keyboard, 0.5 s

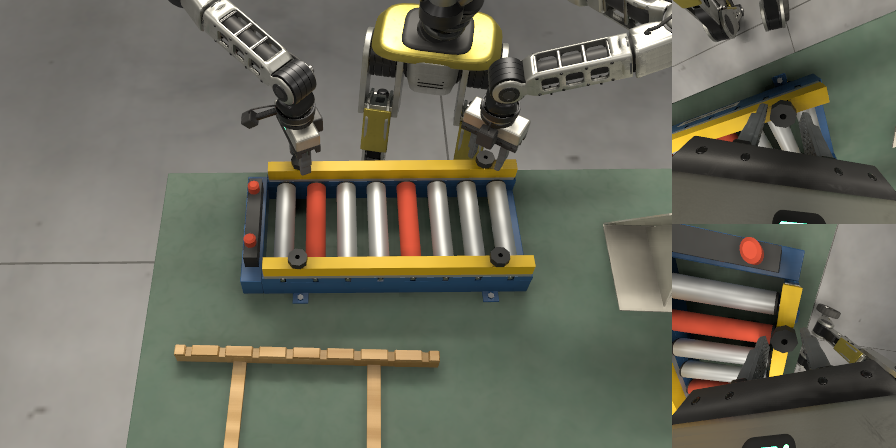R -79 1082 848, 0 100 0, -39 0 92, 45. L 281 1082 849, 0 100 0, 84 0 -55, 45. Base. Camera 1204, -1 84 54, 100 1 0

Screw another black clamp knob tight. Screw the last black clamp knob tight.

R> a18 r68 w51 x1 L> d27 r65 w10
